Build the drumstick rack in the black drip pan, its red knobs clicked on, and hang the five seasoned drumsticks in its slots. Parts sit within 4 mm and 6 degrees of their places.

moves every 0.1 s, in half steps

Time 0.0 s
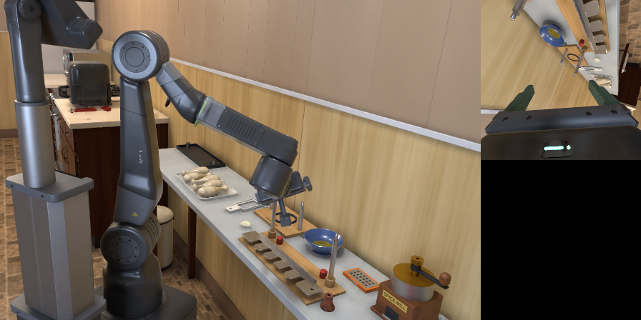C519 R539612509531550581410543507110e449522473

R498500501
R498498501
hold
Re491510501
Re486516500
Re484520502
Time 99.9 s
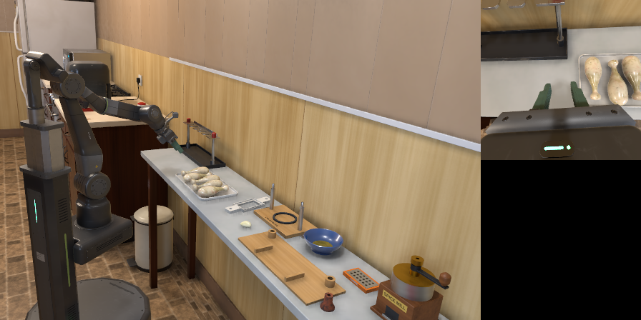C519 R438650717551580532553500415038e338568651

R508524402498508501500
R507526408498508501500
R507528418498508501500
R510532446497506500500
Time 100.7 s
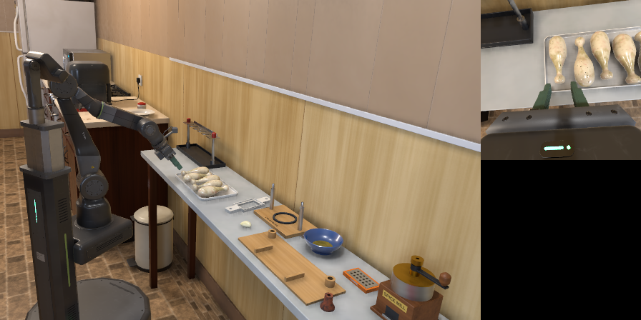C519 R441661693552581528547500412038e332568655

hold
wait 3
R500500503
R501502504
hold
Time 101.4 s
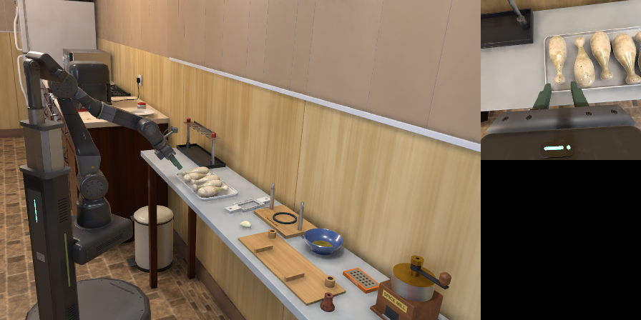C519 R441661694552581528547500412038e333568655

hold
hold
R506512505
R513524508
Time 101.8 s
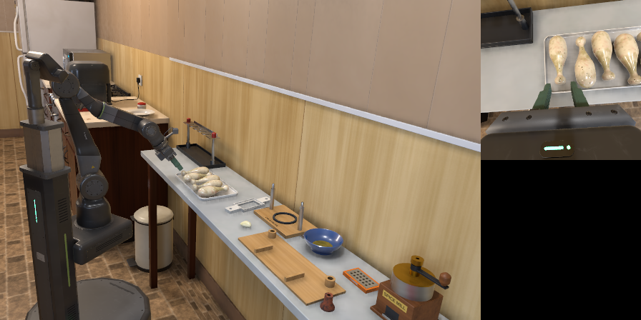C519 R442663694552581528547500412038e334568656

R517534510
R517536513500500500497
R515530511
R512522509
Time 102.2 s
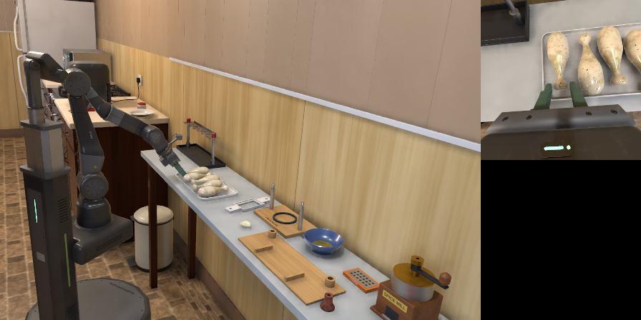C519 R445670697552581528547500412035e343566661

R506512505500500500497
R501504502
hold
R499500498500500500497
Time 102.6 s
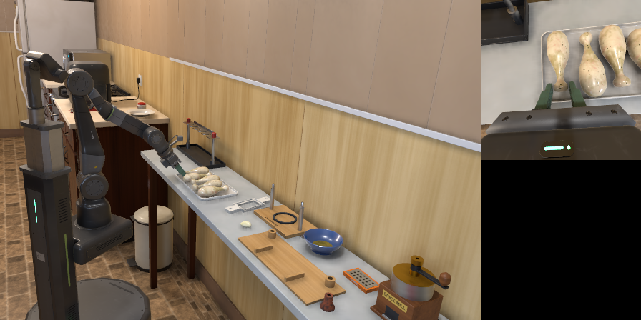C519 R446671697552581528547500412029e345566662

hold
R500500500500500500497
hold
hold
hold
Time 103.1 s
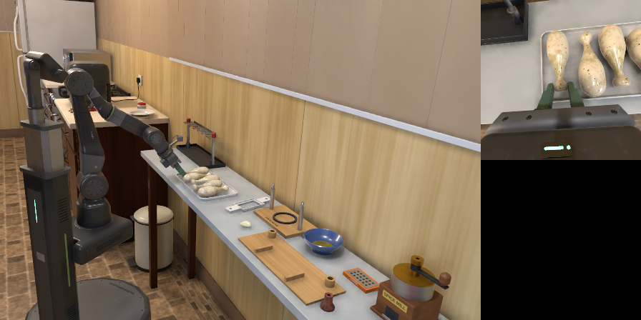C519 R446671697552581528547500412028e345566662

R505474504
R510450507
R515434511
R522426513
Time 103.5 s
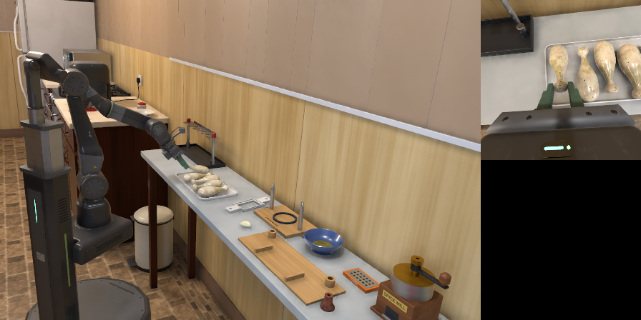C519 R449660699552581527547500412028e342567660

R534428520
R543432525
R543434528
R535430534
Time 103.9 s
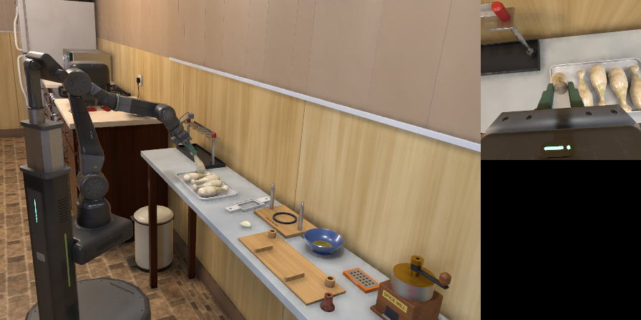C519 R458645704552581527547500412027e344566661

R516430545
R495436561
R479458580
R471482596
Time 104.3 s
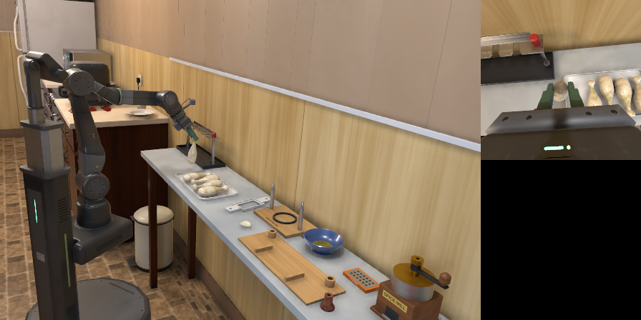C519 R456633719552581527547500411027e346566661

R470494604
R470498604502498499500
R467500604
R467500604
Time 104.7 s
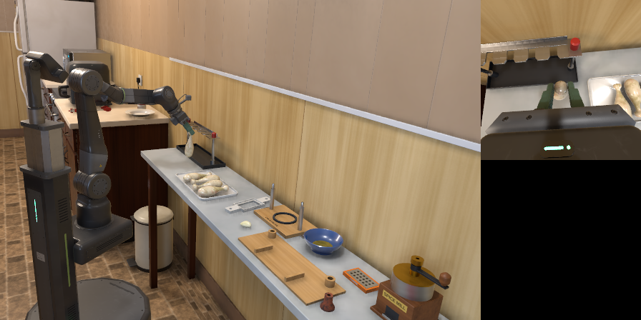C519 R449633743552581527547500412027e351566665

R467500604502500499500
R469500603
R469500603
R469500603
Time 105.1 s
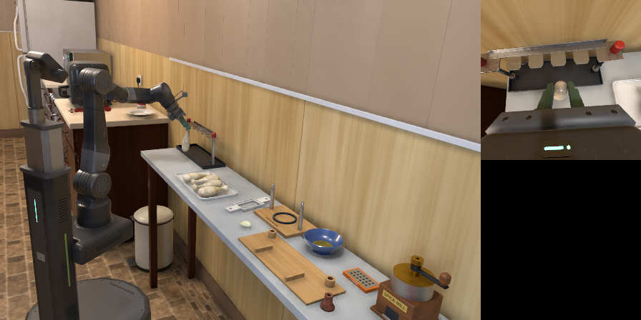C519 R442633766553580527547500411027e357567676

R467500604502498499500
R467498601
R468498598
R472498593
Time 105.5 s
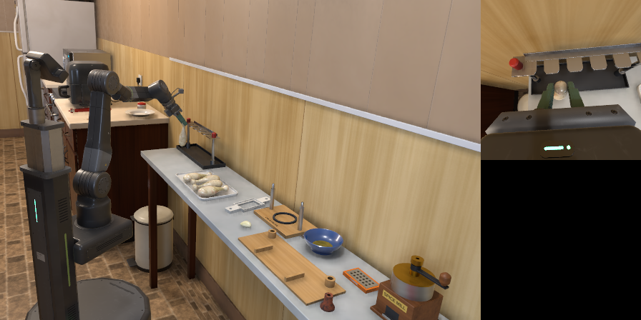C519 R435633789553580528547499412027e361570691

R477500574
R484498549
R492498523
hold
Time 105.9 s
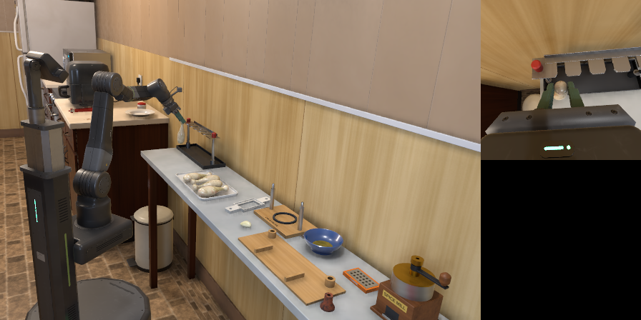C519 R432633798553580528547500412027e362572700

hold
hold
hold
hold
R498496494
